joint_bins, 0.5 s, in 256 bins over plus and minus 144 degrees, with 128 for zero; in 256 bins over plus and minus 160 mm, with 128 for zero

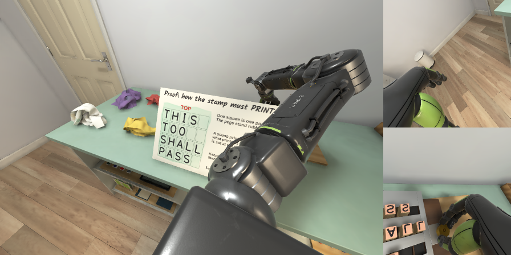R joints 43 125 -86 75 85 -58 89, 13 -821 56, 0 0 -100, -58 -81 0, 16, tips 14 31 124, 24 61 126, 6 62 125, -9 40 59, -21 39 54. L joints 90 52 -56 100 69 -97 40, 524 267 225, 0 0 -100, -100 0 0, 96, tips 15 12 123, 21 -106 124, 4 -106 125, -13 -107 122, -28 -104 102. Torso joints 307. Base. Head -60 40. Camera 62 -76 465, 38 -66 -65, -87 -50 0

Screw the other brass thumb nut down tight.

125 125 131 123 130 120 135 2 128 126 129 129 129 128 128 130 129 127 128 127 128 129 126 128 128 128 128 128 128 128 255 128 128 128 128 128 128 128 128 128 128 128 128 128 128 128 128 128 128 128 128 128
